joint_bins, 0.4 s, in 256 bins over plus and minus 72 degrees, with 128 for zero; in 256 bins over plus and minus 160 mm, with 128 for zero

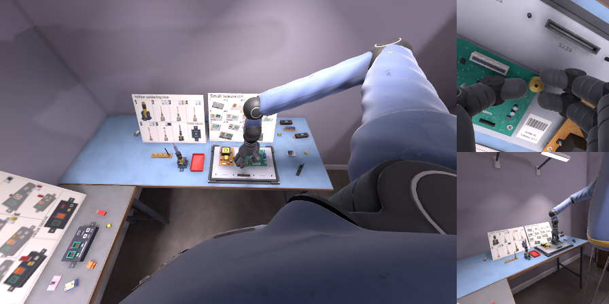R joints 89 56 -117 130 -69 -17 71, 506 -301 830, -1 0 -100, 1 100 0, 12, tips 0 -18 158, 15 17 160, -15 17 160. Torso joints 765. Base. Head -22 54. Camera 123 -35 1570, 54 -22 -81, -37 -93 0

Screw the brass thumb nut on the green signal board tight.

130 126 126 127 128 129 55 21 128 128 128 128 128 128 128 128 128 128 128 128 128 128 128
